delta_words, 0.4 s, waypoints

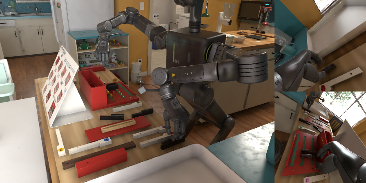R -178 392 1217, 0 100 0, -1 0 -100, 19, tips 15 30 124, 23 64 126, 6 64 125, -10 40 66, -21 39 60. L 136 491 675, 0 100 0, -50 0 87, 22, tips 15 -28 124, 24 -65 125, 6 -65 125, -10 -40 66, -21 -39 59. Base. Camera 1416, 0 42 91, 100 -1 0

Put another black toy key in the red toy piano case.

R right 0 open 1t500500500i500500500r500500500l500500500 L left 1 down 29 away 2 open 1t500500500i500500499m500500500r500500500l500500500
